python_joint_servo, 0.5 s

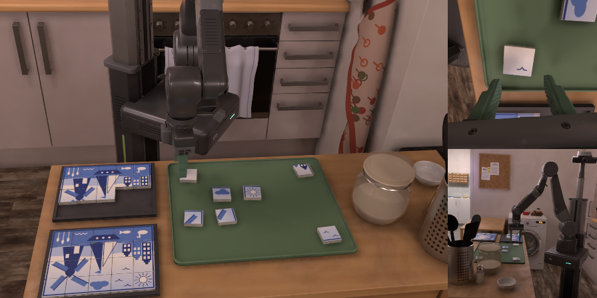R joints 57 29 108 -1 43 86, 206 -353 52, -1 -1 -100, 61 -79 0, 54. Torso joints 490. Base. Camera 659 -1194 825, -30 74 -60, 91 41 6
arm.servo_j([0.998, 0.503, 1.884, -0.023, 0.752, 1.506])
arm.gripper.move(0.054)
torso.move(0.490)
base.move(0.000, 0.000, 0.000)

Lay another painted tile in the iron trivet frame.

arm.servo_j([0.951, 0.510, 1.907, 0.003, 0.727, 1.723])
